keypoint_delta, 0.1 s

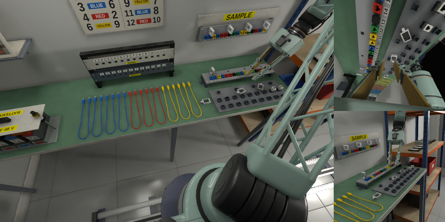R 509 615 661, -51 82 -25, 42 -1 -91, 37. Base. Camera 1579, 0 84 55, 100 0 0

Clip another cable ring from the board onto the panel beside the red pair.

R517538488479481487481482489 B500500500
